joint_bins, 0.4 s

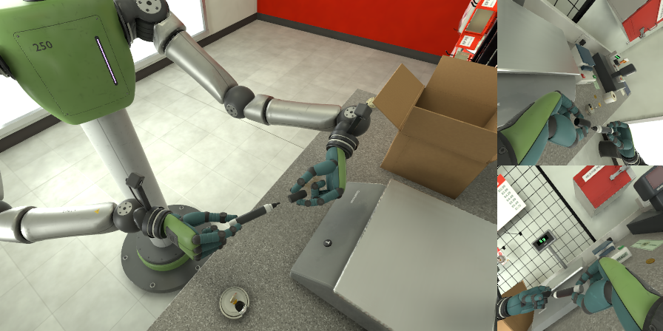R joints 43 19 -62 88 -38 -20 157, 639 101 124, 31 94 -11, 93 -28 24, 3, tips 15 34 124, 16 59 125, 7 45 62, -10 43 56, -22 42 51. L joints 51 19 10 51 71 -94 26, 673 246 140, -27 -94 -20, -91 17 39, 3, tips 15 -35 124, 15 -61 125, 7 -45 62, -10 -42 56, -22 -42 51. Camera 885 -30 597, -55 39 -74, 59 81 -2

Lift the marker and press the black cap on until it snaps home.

126 123 134 123 134 138 117 0 128 128 128 128 128 128 128 128 128 128 128 128 128 128 128 128 128 128 128 128 128 128 0 129 128 128 128 128 128 128 128 128 128 127 128 128 128 128
